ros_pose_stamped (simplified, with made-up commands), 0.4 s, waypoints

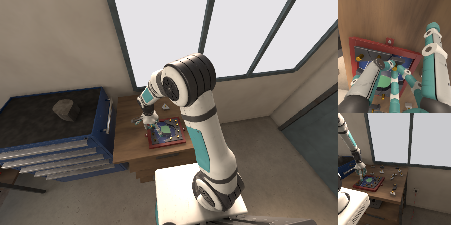R 486 224 71, -1 -1 -100, 79 -61 0, 7, tips 0 -11 146, 100 -33 140, 7 9 146, -7 9 146, -96 -31 142. Base. Camera 17 177 804, 61 -10 -79, -16 -99 0
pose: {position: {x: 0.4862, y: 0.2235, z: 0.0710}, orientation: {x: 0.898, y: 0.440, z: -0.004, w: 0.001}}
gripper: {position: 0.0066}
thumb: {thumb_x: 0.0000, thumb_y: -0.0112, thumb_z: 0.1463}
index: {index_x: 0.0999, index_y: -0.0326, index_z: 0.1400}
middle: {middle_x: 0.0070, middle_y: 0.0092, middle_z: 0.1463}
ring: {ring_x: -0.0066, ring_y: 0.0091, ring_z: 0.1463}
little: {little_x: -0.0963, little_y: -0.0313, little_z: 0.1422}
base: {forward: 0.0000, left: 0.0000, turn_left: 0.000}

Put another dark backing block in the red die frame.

pose: {position: {x: 0.4860, y: 0.2231, z: 0.0613}, orientation: {x: 0.898, y: 0.440, z: -0.004, w: 0.001}}
gripper: {position: 0.0000}
thumb: {thumb_x: 0.0000, thumb_y: 0.0025, thumb_z: 0.1380}
index: {index_x: 0.0997, index_y: -0.0325, index_z: 0.1404}
middle: {middle_x: -0.0005, middle_y: -0.0010, middle_z: 0.1390}
ring: {ring_x: 0.0008, ring_y: -0.0012, ring_z: 0.1389}
little: {little_x: -0.0960, little_y: -0.0312, little_z: 0.1424}
base: {forward: 0.0000, left: 0.0001, turn_left: 0.000}
